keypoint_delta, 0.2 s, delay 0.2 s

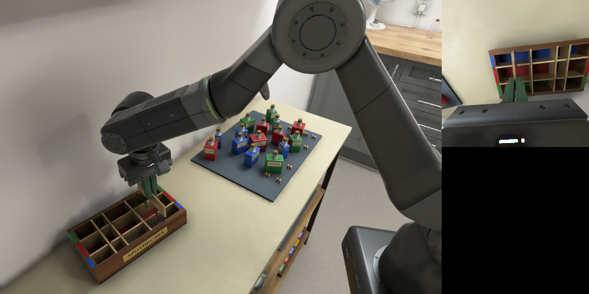R -152 530 498, 1 100 0, -73 1 -68, 3. Base. Camera 638, 2 61 79, 100 -4 0

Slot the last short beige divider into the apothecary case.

R494512497496500496503500502 B500500500
